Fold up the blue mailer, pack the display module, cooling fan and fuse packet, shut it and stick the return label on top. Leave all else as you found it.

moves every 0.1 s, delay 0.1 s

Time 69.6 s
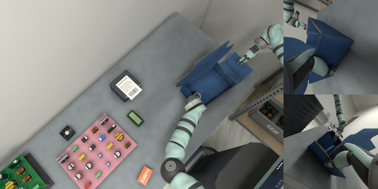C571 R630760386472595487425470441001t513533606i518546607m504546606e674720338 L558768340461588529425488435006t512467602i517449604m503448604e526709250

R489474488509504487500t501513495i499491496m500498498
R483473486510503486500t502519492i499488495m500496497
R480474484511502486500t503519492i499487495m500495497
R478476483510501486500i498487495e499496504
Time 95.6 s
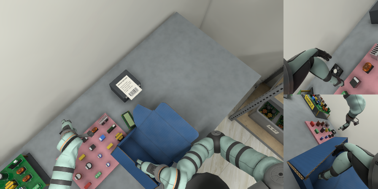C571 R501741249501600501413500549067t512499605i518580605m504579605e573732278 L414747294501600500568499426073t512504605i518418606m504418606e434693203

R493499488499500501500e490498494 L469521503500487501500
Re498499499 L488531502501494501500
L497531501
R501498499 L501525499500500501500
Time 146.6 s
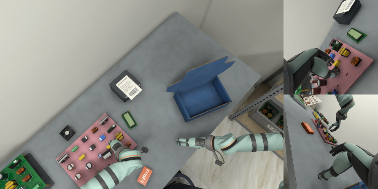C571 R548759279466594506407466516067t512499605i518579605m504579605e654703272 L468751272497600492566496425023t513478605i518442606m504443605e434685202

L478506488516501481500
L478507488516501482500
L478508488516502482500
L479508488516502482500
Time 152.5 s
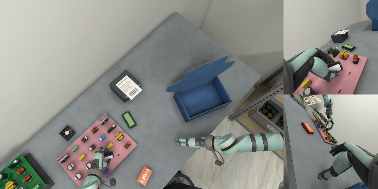C571 R548759279466594506407466516067t512499605i518579605m504579605e654703272 L459754267532591526527518405024t512480605i518444606m504443605e425688171

L506497498507513512500
L506497498508513512500
L506497498508514512500
L506498498507514512500
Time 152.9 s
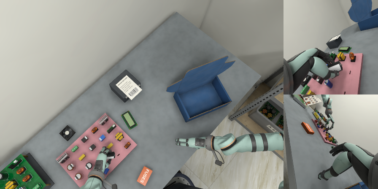C571 R548759279466594506407466516067t512499605i518579605m504579605e654703272 L462753266520593532503532405024t512480605i518444606m504443605e425689170

L506498498507513512500
L505497498508513512500t503488497i499509498
L505497498508513512500
L505498498507513512500
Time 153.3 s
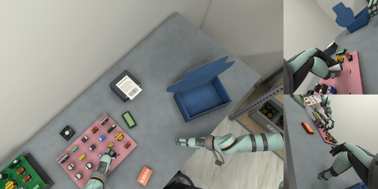C571 R548759279466594506407466516067t512499605i518579605m504579605e654703272 L463753266510592539477540411024t514480605i518444606m504443605e425691168

L505499498507513512500
L505500499507513512500
L505500499508513512500
L504501498508513512500t500488497
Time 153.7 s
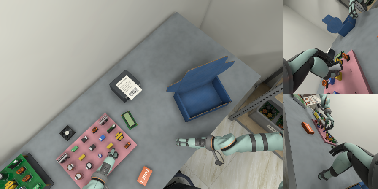C571 R548759279466594506407466516067t512499605i518579605m504579605e654703272 L465753266501588548452543424024t514480605i518444606m504443605e426692168

L504502498507513512500
L504502499507514512500
L503503499507514512500
L503503499508513512500
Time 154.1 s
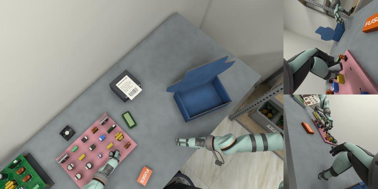C571 R548759279466594506407466516067t512499605i518579605m504579605e654703272 L467755266497581558430539441024t513480605i518444606m504443605e426694168

L503502499508513512500
L504502498507513512500
L504502498507513512500
L503503499507513512500
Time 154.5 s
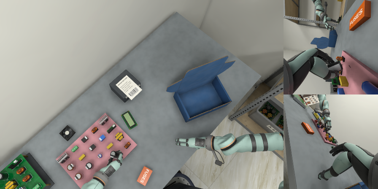C571 R548759279466594506407466516067t512499605i518579605m504579605e654703272 L468756266495573568413530461024t513480605i518444606m504443605e427697168

L503503499507513512500
L503502499507513512500
L503502499508513513500
L503503499508513512500
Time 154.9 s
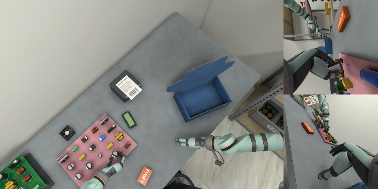C571 R548759279466594506407466516067t512499605i518579605m504579605e654703272 L469757267496564577403515483024t513480605i518444606m504443605e427698169

L503502499506512511500
L502501499505510509500
L501500499503506505500t499488497
hold
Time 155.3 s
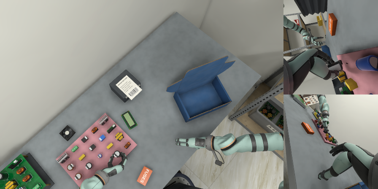C571 R548759279466594506407466516067t512499605i518579605m504579605e654703272 L470759267500558582400503498024t513480605i518444606m504443605e428699170

hold
L500501499500499501500
L500503499499499501500
L500504500
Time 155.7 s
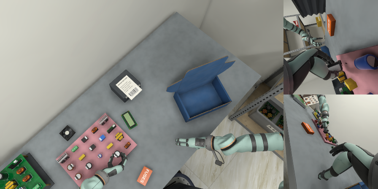C571 R548759279466594506407466516067t512499605i518579605m504579605e654703272 L470760267499558581400502497024t512480604i518444606m504443605e428699170

L500504500499500501500
L500503499
L500502499
hold
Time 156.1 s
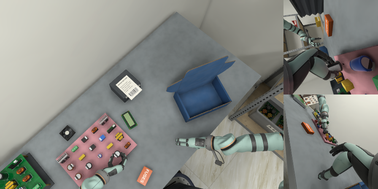C571 R548759279466594506407466516067t512499605i518579605m504579605e654703272 L470762267499559581400502497024t512480604i518444606m504443605e428700171

Lt502488497
hold
hold
L501499499
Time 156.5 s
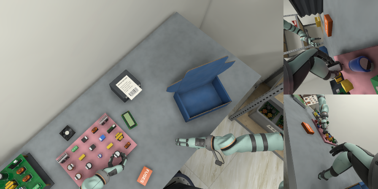C571 R548759279466594506407466516067t512499605i518579605m504579605e654703272 L470762267499559581400502497024t512480604i518444606m504443605e428700171

hold
L501500498
L501501499
L501502499
L500502499
